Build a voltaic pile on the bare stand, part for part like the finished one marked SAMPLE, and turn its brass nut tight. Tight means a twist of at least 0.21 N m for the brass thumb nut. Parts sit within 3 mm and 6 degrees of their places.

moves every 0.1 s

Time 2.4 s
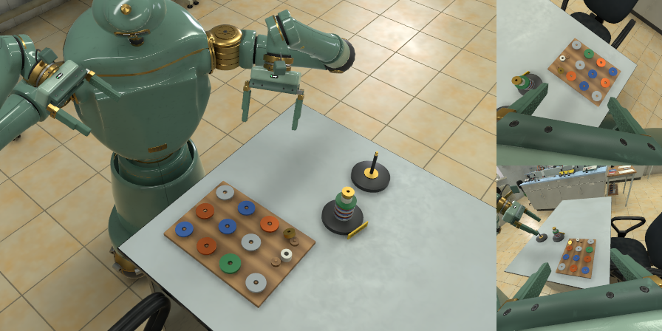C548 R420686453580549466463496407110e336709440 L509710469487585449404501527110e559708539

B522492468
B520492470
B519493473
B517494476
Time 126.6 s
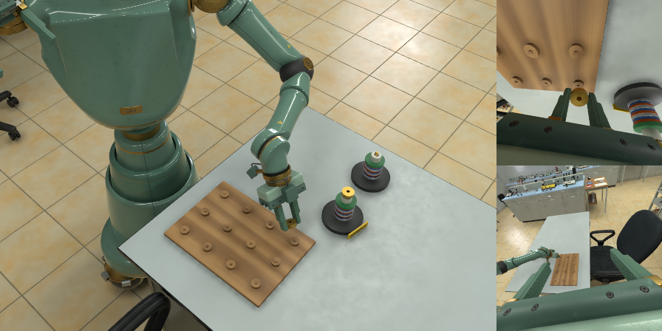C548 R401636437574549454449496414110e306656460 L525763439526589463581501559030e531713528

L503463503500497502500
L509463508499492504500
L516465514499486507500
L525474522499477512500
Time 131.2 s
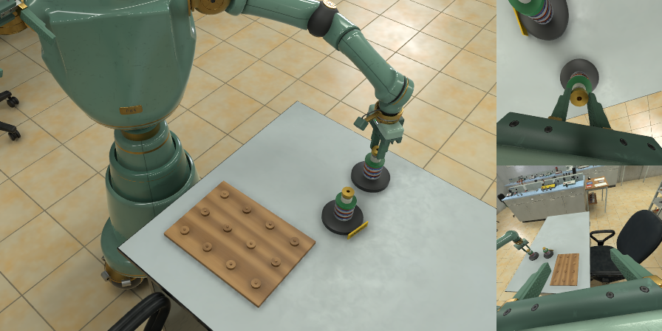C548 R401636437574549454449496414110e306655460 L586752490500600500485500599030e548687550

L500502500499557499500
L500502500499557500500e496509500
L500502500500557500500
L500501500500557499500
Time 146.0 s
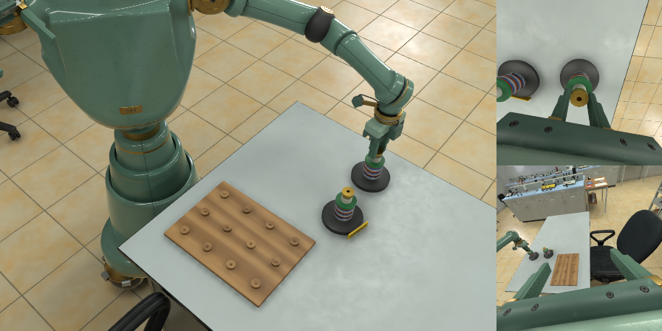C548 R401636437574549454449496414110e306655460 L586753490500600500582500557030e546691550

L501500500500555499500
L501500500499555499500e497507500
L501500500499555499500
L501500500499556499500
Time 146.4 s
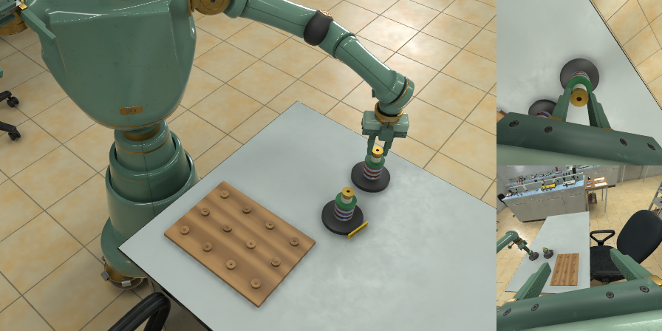C548 R401636437574549454449496414110e306656460 L586753490499600500598501479030e545693550

L500500500500555498500
L500500500500555498500e497506499
L500500500499555499500
L500500500499556499500
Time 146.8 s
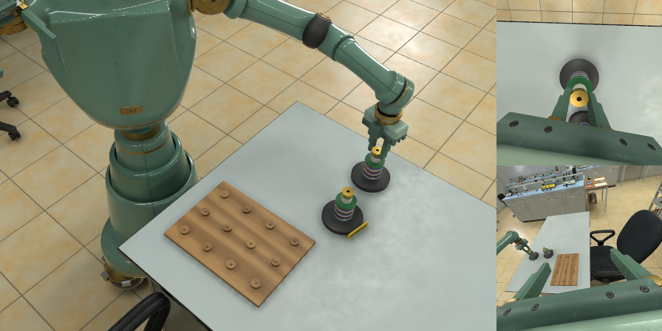C548 R401636437574549454449496414110e306655460 L586753490499600500552501415030e544695549

L500500500499556499500
L500500500499556499500
L500500500499555499500e497506500
L500500501499555499500
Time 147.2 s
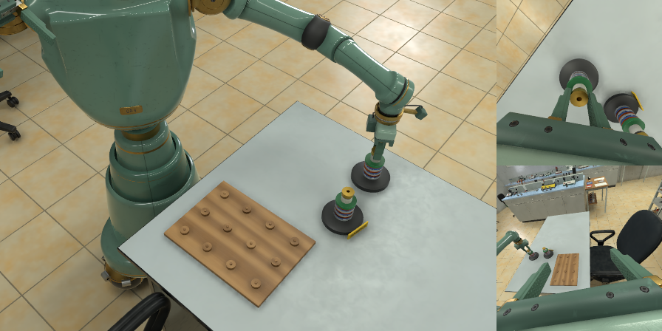C548 R401636437574549454449496414110e306656460 L586753490500600500472500404030e544696549

L500500501499555499500
L500500501499549499500
L500500501500538499500
L500500501500524500514
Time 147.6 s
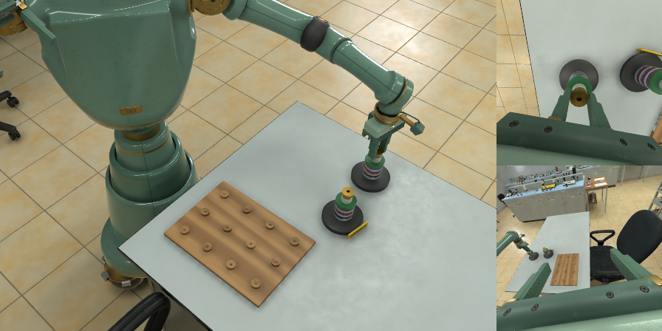C548 R401636437574549454449496414110e306656460 L586753490500600500417500445030e543697549

L500500501500511500500
hold
L500499500
L500499500500494500500e499502498
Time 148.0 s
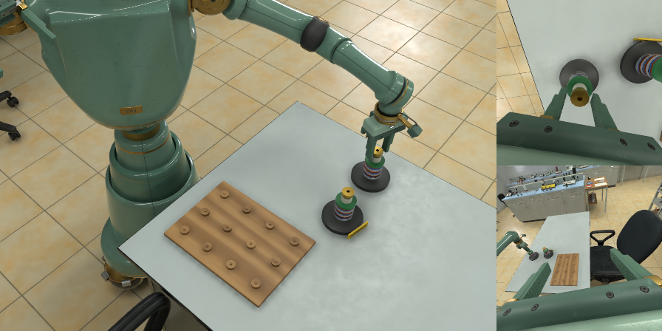C548 R401636437574549454449496414110e306656460 L586753490500600500412500453044e543697549

L500499500500483500500
L500500500500469500500
L500500501500455500500
L500499501500448501500
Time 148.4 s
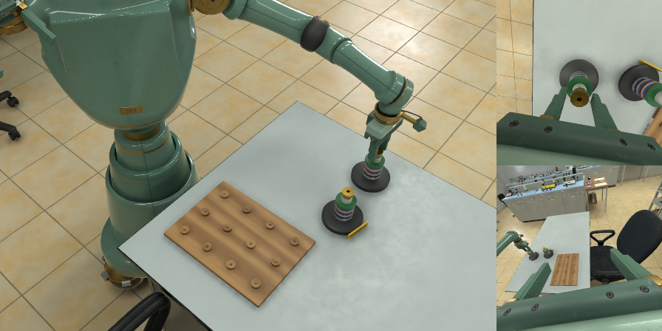C548 R401636437574549454449496414110e306656460 L586753490500600500439500420044e543697549

L500499500500446501500e500499500
L500499500500445501500
L499500500500444501500
L500500500500445501500
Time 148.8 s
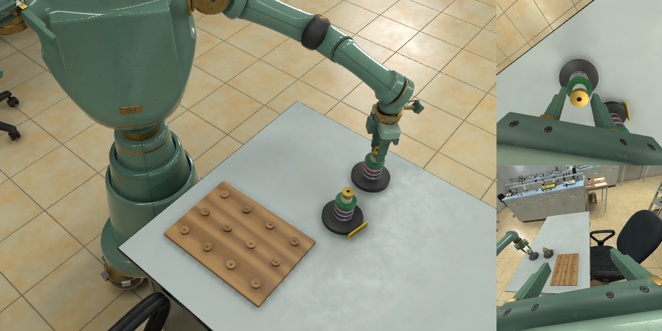C548 R401636437574549454449496414110e306655460 L586753490500600500517500401044e544696549

L500500500500445501500
L500499500500445500500e501498501
L500499501501445500500
L499500501500445501500
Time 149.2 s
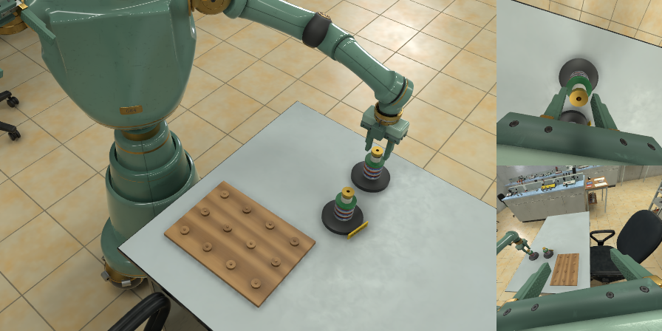C548 R401636437574549454449496414110e306656460 L586753490500600500583500444044e544694550

L500499500500445501500
L500499500500445501500e501497500
L500499500500445501500
L499500500500445501500
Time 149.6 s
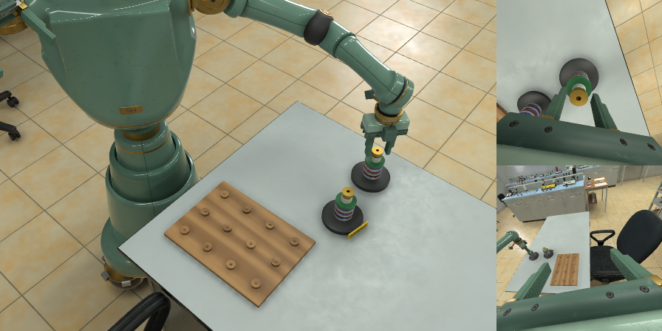C548 R401636437574549454449496414110e306655460 L586753490500600500597500523044e545692550

L500500501500445501500
L500500501500445501500e502497501
L500500500500445500500
L500499499500445500500
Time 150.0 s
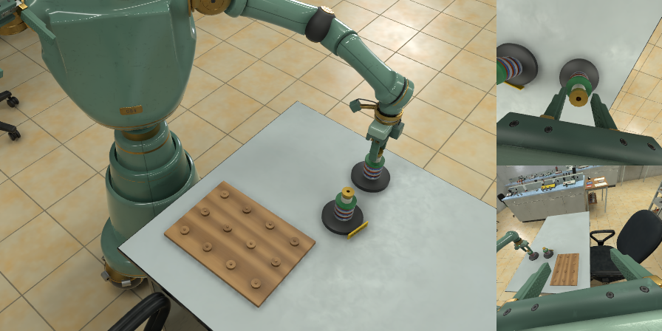C548 R401636437574549454449496414110e306656460 L586753490500600500550500587044e546690550

L499499500500445501500
L499499501499445501500e501496502
L500499501500445500500
L500500500500445501500
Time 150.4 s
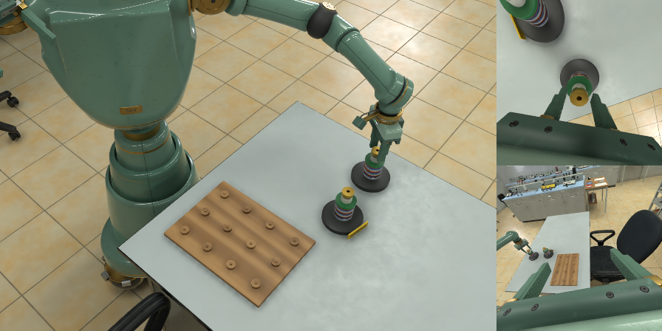C548 R401636437574549454449496414110e306655460 L586753490500600500471500596044e547688551

L500500500500445501500
L500499500500451500500
L500499500500462500500e501498500
L499500500500476500500
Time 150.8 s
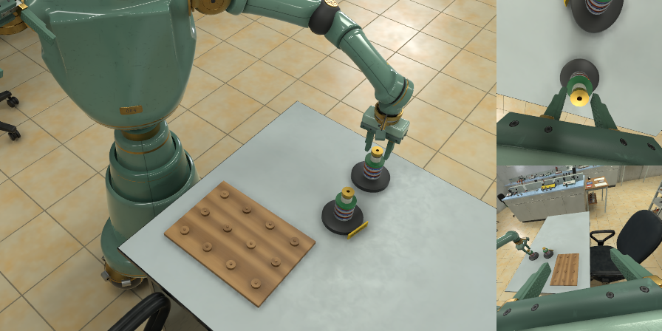C548 R401636437574549454449496414110e306656460 L586753490500600500416500554044e548685550

L500500500499489500500
hold
hold
hold
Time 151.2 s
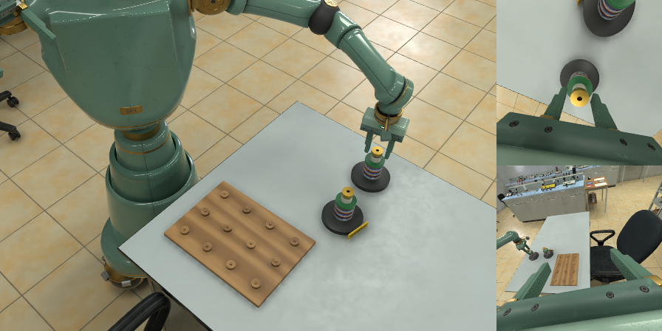C548 R401636437574549454449496414110e306656460 L586753490500600500411500545044e548685551

L499499500500503500460
L499498500500506500460
L500498501500504500469
L500499500
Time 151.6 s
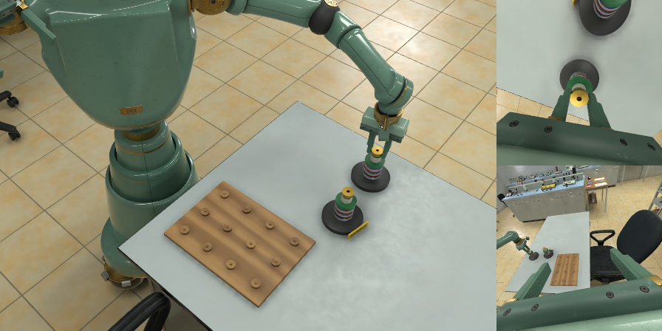C548 R401636437574549454449496414110e306656460 L586753490500600500413500550030e548685551

hold
L500500500500502500500
L500500501500512500500
L500500501500524500500
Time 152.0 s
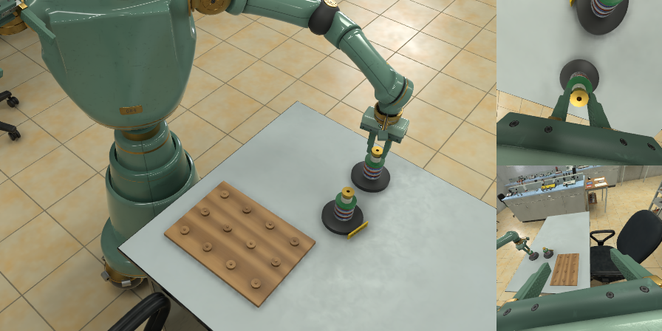C548 R401636437574549454449496414110e306656460 L586753490500600500417500556030e548686551

L500500501500538499500
L500500500500548499500
L500500500500554499500e497509498
L500500500500555499500
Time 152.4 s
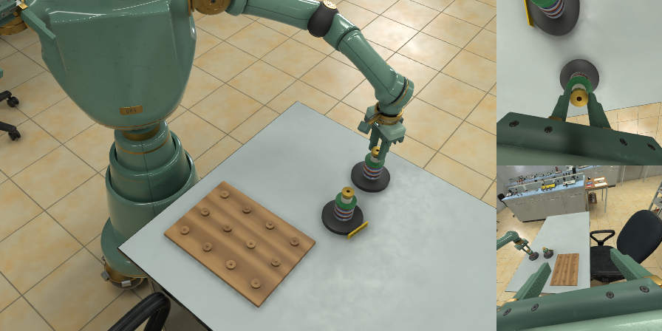C548 R401636437574549454449496414110e306656460 L586753490500600500469500595030e547688550

L500500500500555499500
L500500500500555499500
L500500500499555499500e497507500
L500500500499555499500
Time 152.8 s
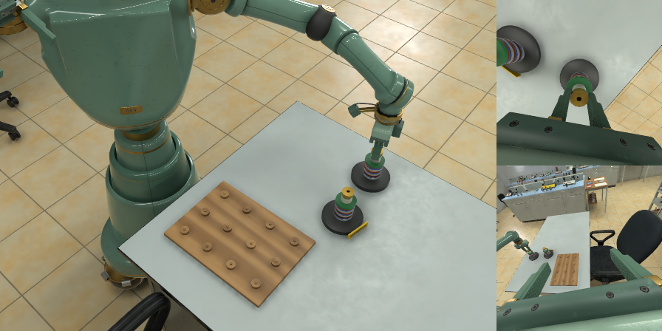C548 R401636437574549454449496414110e306655460 L586753490500600500548500588030e546690550

L500500500499555499500
L500499500500555499500
L500499500500555499500e497507499
L500499500500555499500
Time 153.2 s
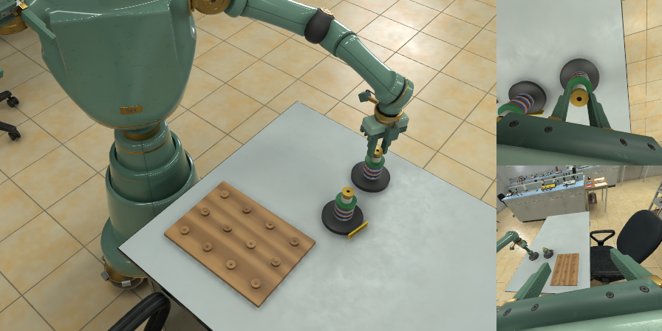C548 R401636437574549454449496414110e306655460 L586753490500600500597500525030e545692550

L500499500500555499500
L500499501500555499500
L500499500500555499500
L500499500499555499500e497506500
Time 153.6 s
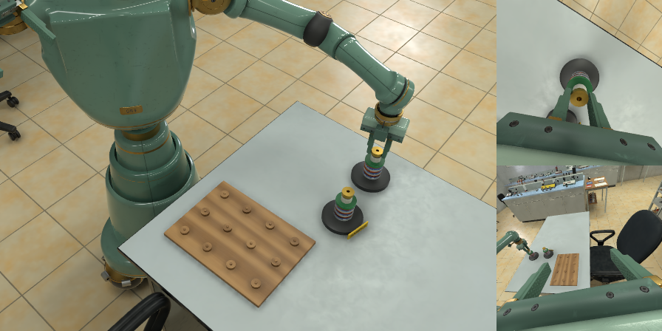C548 R401636437574549454449496414110e306655460 L586753490499600501584501446030e545694549

L500499500499555498500
L500499500499555498500
L500499500499555499500
L500499500499555499500
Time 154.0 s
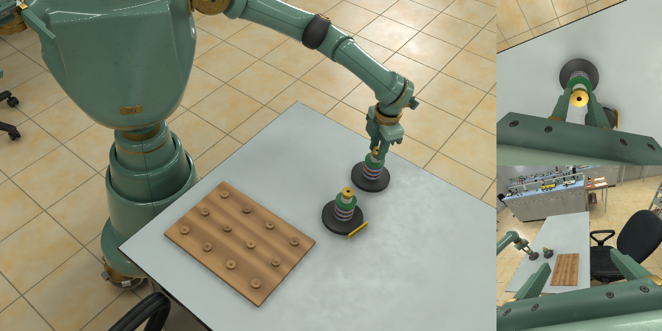C548 R401636437574549454449496414110e306656460 L586753490499600500519501402030e544695549

L500499501499555499500e497506500
L500499501499555499500
L500499500499555499500
L500499500499553499500
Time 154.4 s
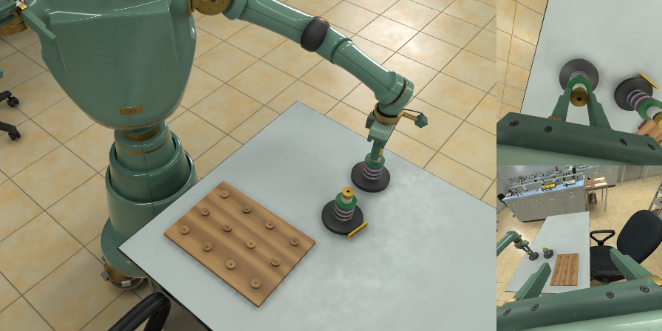C548 R401636437574549454449496414110e306656460 L586753490500600500441500419030e543697548

L500499501500543499500
L500499501500532500514
L500499501500517500500
hold
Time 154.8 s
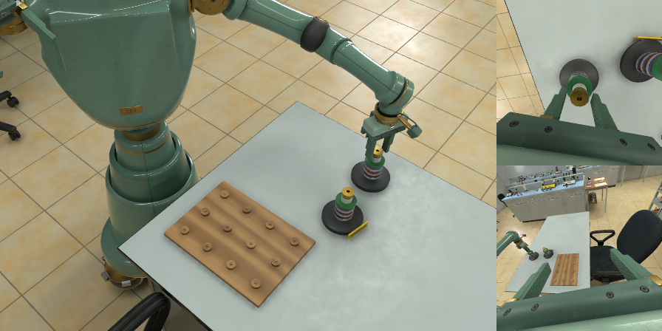C548 R401636437574549454449496414110e306656460 L586753490500600500410500456044e543697548

hold
L500500500500498500500
L500500500500489500500e498503499
L500499500500477500500
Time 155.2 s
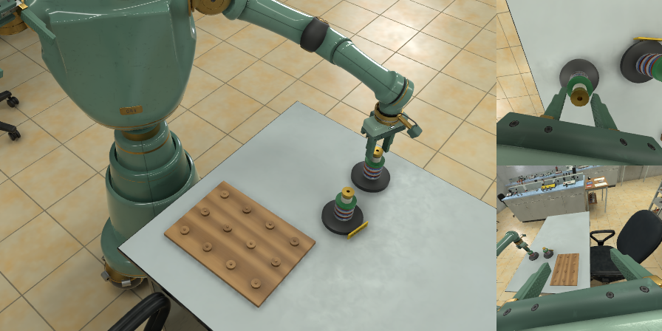C548 R401636437574549454449496414110e306656460 L586753490500600500413500451044e543698548

L499499500500462500500
L499499500500451500500
L500500500500446501500
L500500501500445501500e501499500
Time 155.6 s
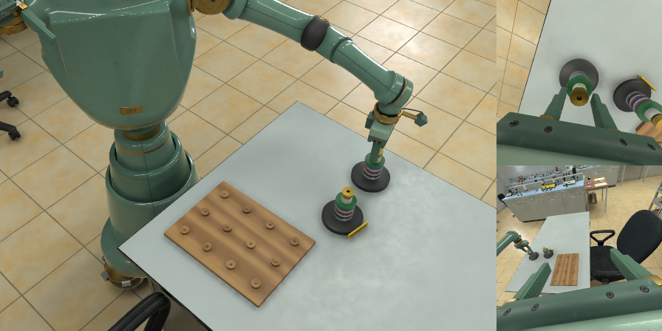C548 R401636437574549454449496414110e306656460 L586753490500600500462500407044e543696549

L500500500500445501500
L499500500500445500500
L500499500500445500500
L500499501500445501500e501497501
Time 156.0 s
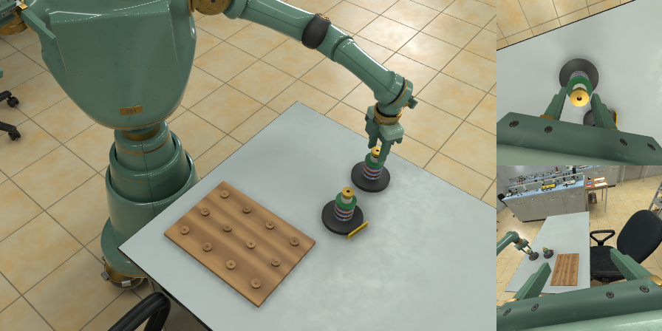C548 R401636437574549454449496414110e306656460 L586753490500600500541500409044e544695549

L500499501500445501500
L500500500500445501500
L500500500500445501500
L500499500500445501500e501497500
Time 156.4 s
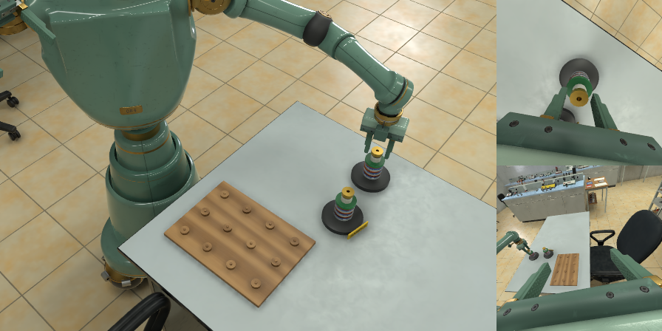C548 R401636437574549454449496414110e306656460 L586753490500600500595500468044e545693550

L499499501500445501500
L499500500500445501500
L500500500500446501500
L501499500500445500500e502497501
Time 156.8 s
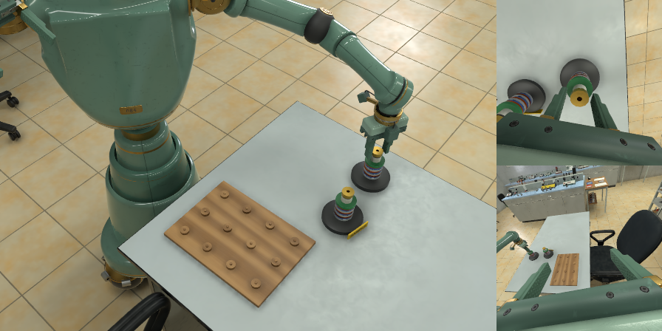C548 R401636437574549454449496414110e305655460 L586753490500600500588500547044e546691550

L500499501500445501500
L499499500500445501500
L500499500500445501500
L500500500500445501500e501496500
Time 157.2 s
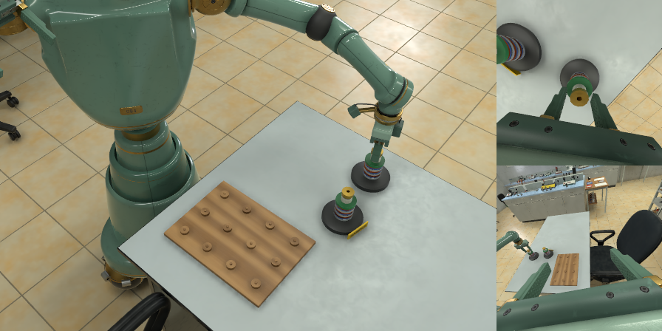C548 R401636437574549454449496414110e306656460 L586753490500600500526500596044e547689550

L500500501500445501500
L499500501500445500500
L500499500500445500500
L500499500500447501500e501496500
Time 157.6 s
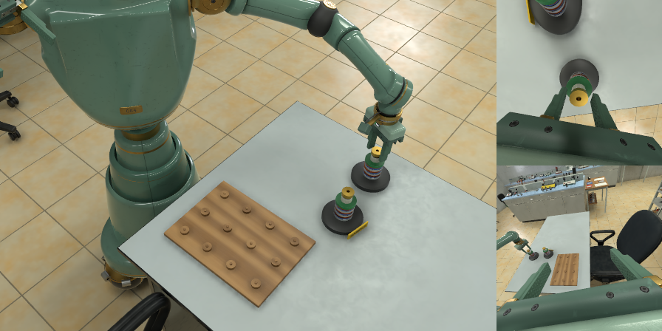C548 R401636437574549454449496414110e306656460 L586753490500600500448500585044e548687551

L500499500500456501500
L499500500500468500500
L500499500500483500500
hold
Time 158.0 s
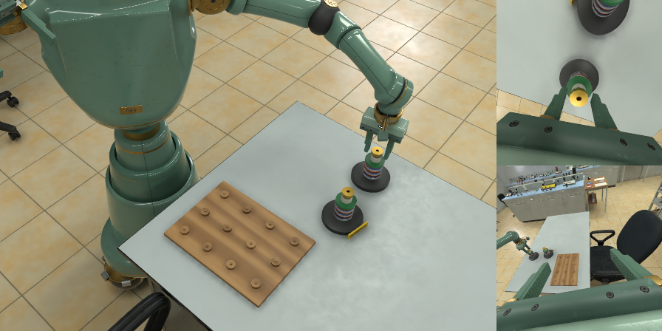C548 R401636437574549454449496414110e305655460 L586753490500600500414500550044e548685551

hold
hold
L500500500500500500460
L499500500500500500460
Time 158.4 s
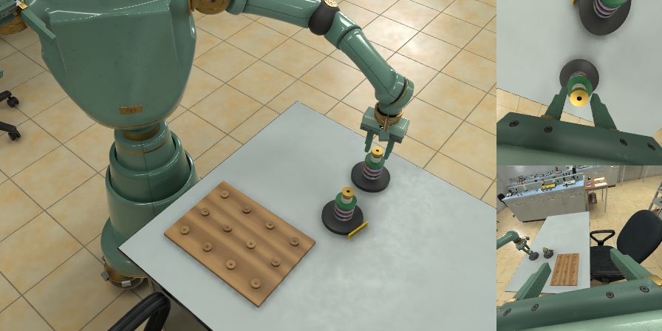C548 R401636437574549454449496414110e305655460 L586753490500600500413500550031e548685550

L499500500500500500460
L500500500500501500490
L500500500500501500490
L500500500500500500490
L500501500
L500502500
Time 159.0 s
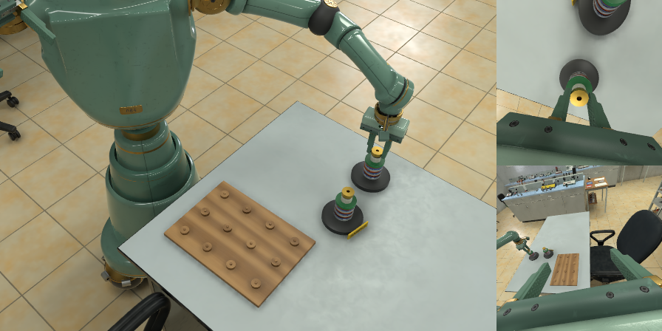C548 R401636437574549454449496414110e305655460 L586753490500600500414500550030e548686550

L500503500500506500500
L500503500499516499500
L500503500499530499500
L500503500500543499500e497508500
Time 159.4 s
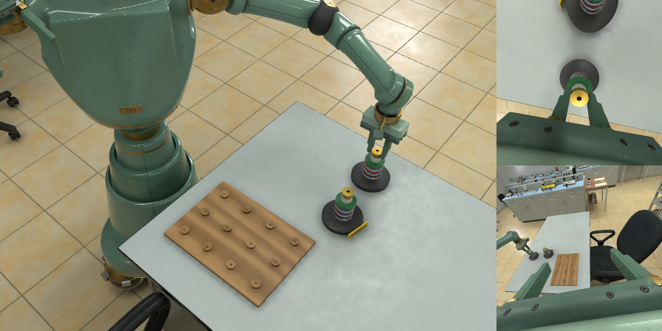C548 R401636437574549454449496414110e305655460 L586753490500600500428500569030e548686551

L500503500500551499500
L500503500500554499500
L500503500500554500500
L500503500500554500500e496509500
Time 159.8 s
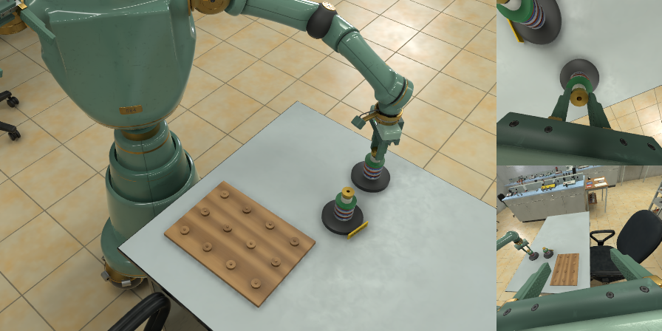C548 R401636437574549454449496414110e305655460 L586753490500600500495500600030e547688550

L500503500500554499500
L500503500500554499500
L500503500500554499500
L500502500500554500500e496508499
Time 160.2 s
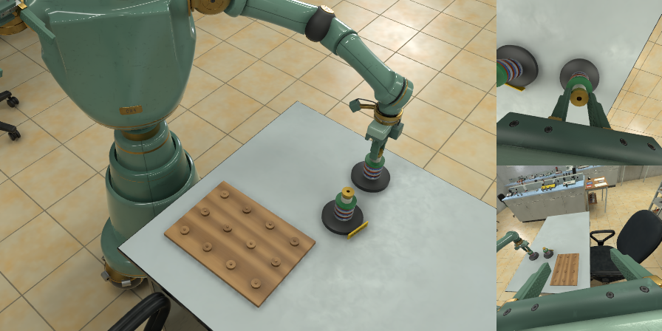C548 R401636437574549454449496414110e306656460 L586753490500600500568500573030e546691550

L500502500500554500500
L500502500500554499500
L500502500500554499500
L500502500500554499500
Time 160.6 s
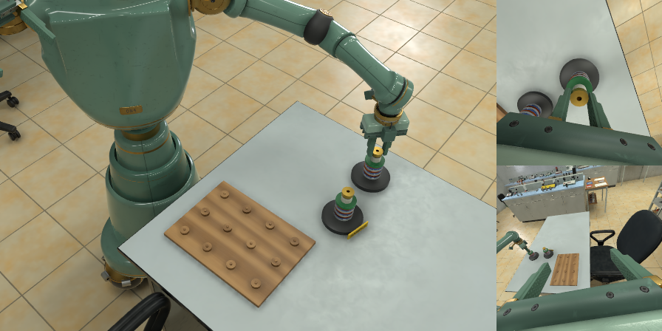C548 R401636437574549454449496414110e306656460 L586753490500600500600500503030e545693550

L500502500500554499500
L500502500500554499500e496507499
L500502500500554499500
L500502500499554499500
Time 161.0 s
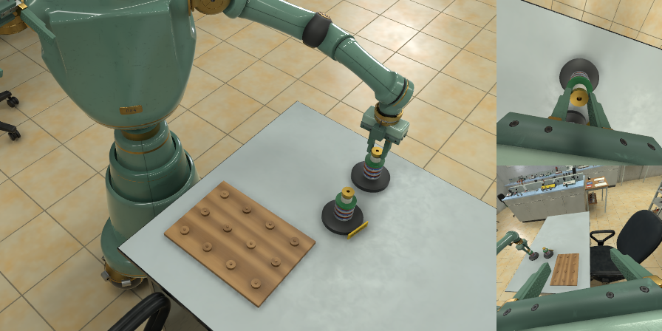C548 R401636437574549454449496414110e306655460 L586753490500600500572501431030e544694549

L500502500499554499500
L500502500500554499500
L500502500500554499500e497506499
L500502500499554499500
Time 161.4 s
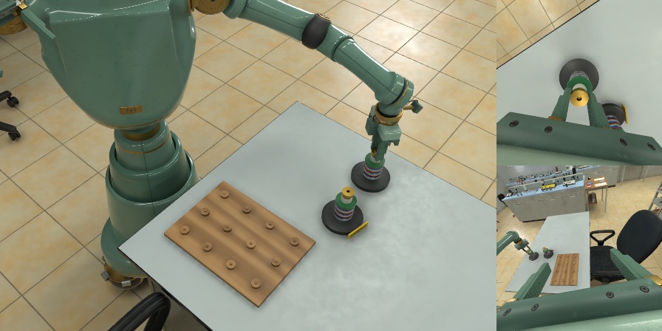C548 R401636437574549454449496414110e305656460 L586754490500600500502500400030e544696549

L500502500499549499500
L500502501500539499500
L500502501500525500500
L500502501500512500500
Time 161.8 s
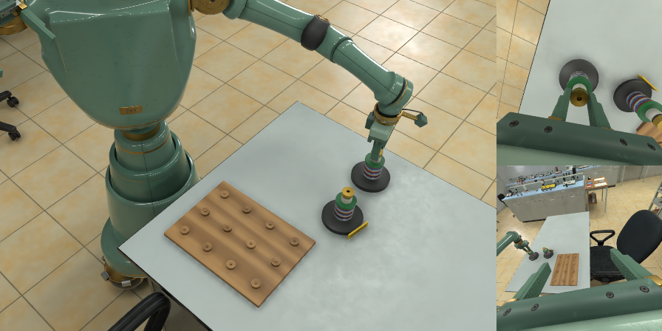C548 R401636437574549454449496414110e306655460 L586754490500600500450500414030e543696549

hold
hold
L500502501500511500500
L500502501500521500500
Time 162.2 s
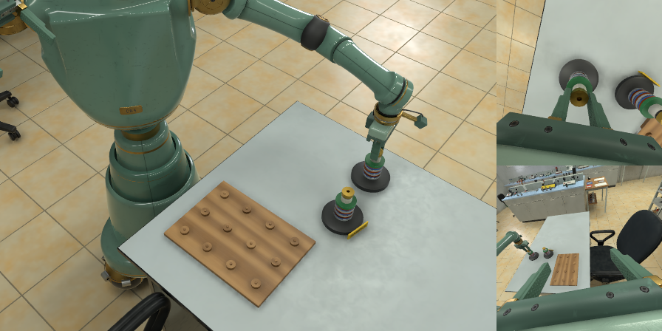C548 R401636437574549454449496414110e306656460 L586754490500600500443500418030e543696549

L500501501500525500500e498505498
L500501501500524500500
L500501501500516500500
hold
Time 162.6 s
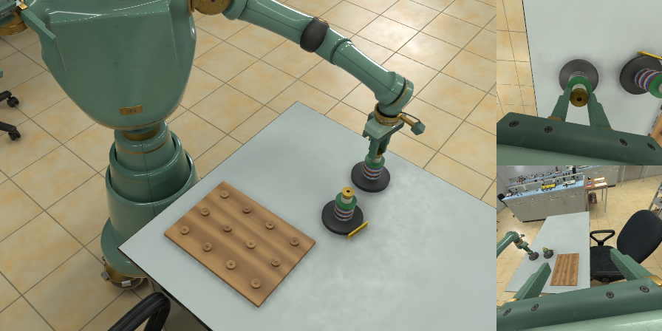C548 R401636437574549454449496414110e306656460 L586754490500600500422500437031e543698548

hold
hold
L500501501500501500529
hold
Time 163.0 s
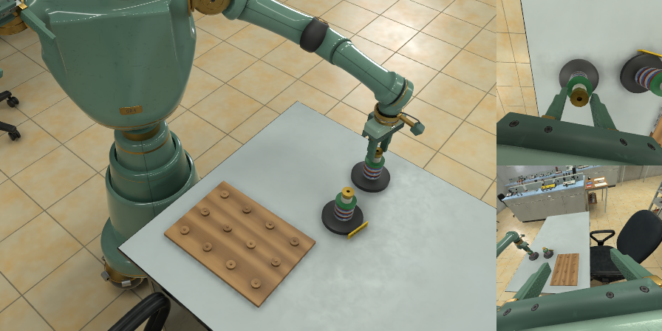C548 R401636437574549454449496414110e306656460 L586754490500600500421500439056e543698548

hold
hold
L499496500
L499490500
L499481501
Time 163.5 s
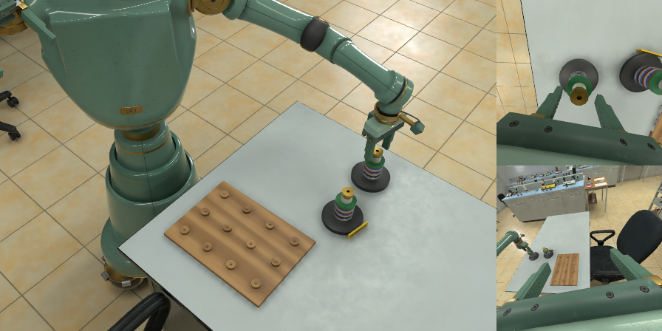C548 R401636437574549454449496414110e306656460 L585752490500600500421500439060e543697549

L498472501
L492466504
L483466508
L475471512
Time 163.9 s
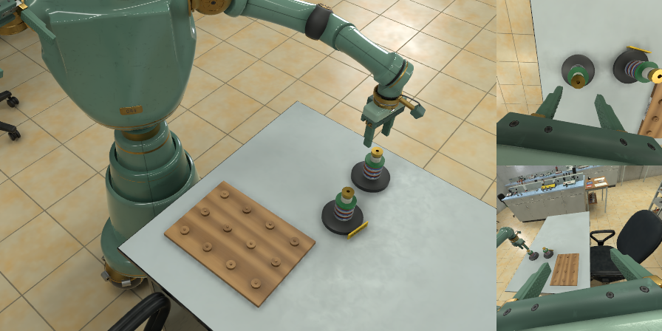C548 R401636437574549454449496414110e306656460 L582739492500600499421500439060e546690555

L470478515
L472485514
L478490510501500501500
L487494506
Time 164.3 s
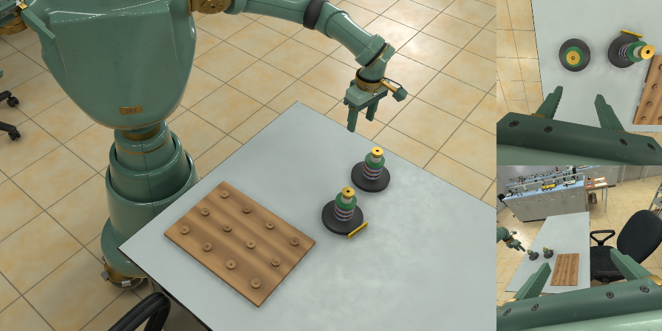C548 R401636437574549454449496414110e306656460 L571732497501600499421500439060e544689564

hold
hold
hold
hold
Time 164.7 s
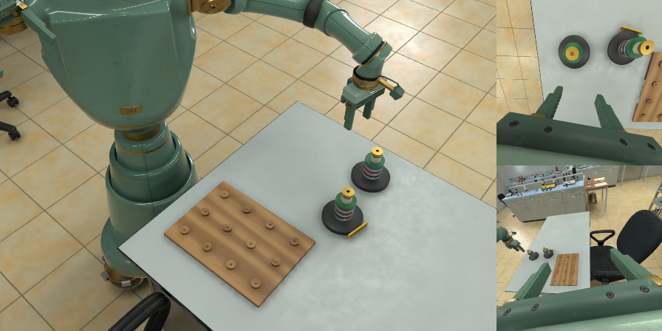C548 R401636437574549454449496414110e306656460 L570732498500600500421500439060e544688564

hold
hold
hold
hold
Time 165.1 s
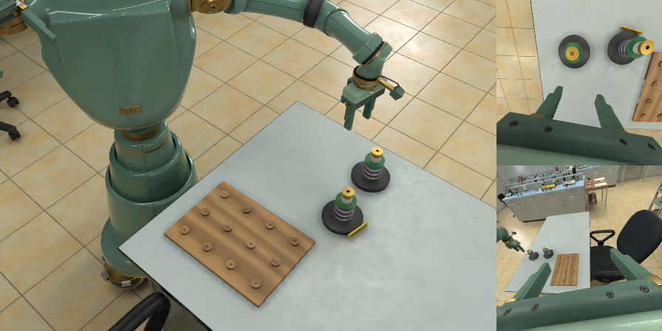C548 R401636437574549454449496414110e306656460 L570732498500600500421500439060e544688564

hold
hold
